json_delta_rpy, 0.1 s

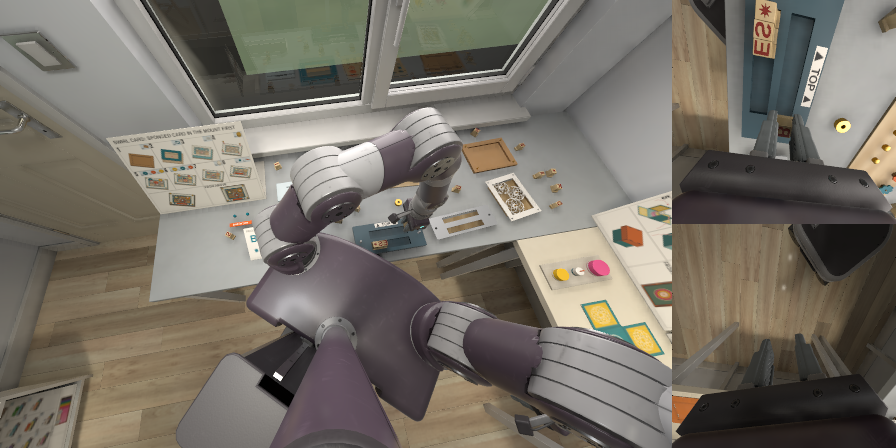R 59 -456 127, 0 0 -100, 50 87 0, 32. L 364 -48 66, 0 1 -100, 77 64 0, 21. Base. Camera -11 25 815, 31 18 -93, 50 -87 0

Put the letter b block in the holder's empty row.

{"left": {"position": {"x": -0.6, "y": 0.4, "z": -2.4}, "grip": 0.00}}
